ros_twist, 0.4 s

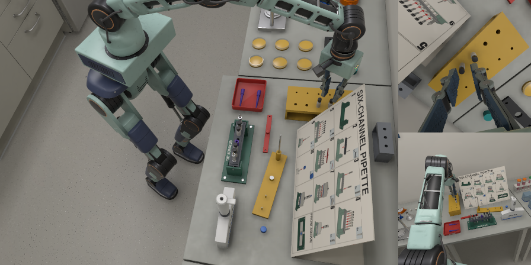R 664 198 136, 0 0 -100, -99 13 0, 26. Base. Camera 808 -535 1079, -38 37 -85, 83 55 -13

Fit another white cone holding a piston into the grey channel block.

twist: {linear: {x: -0.011, y: -0.005, z: 0.005}, angular: {x: -0.02, y: 0.01, z: 0.71}}
gripper: {position: 0.026}
cmd_vel: {linear: {x: 0.000, y: 0.000}, angular: {z: 0.000}}
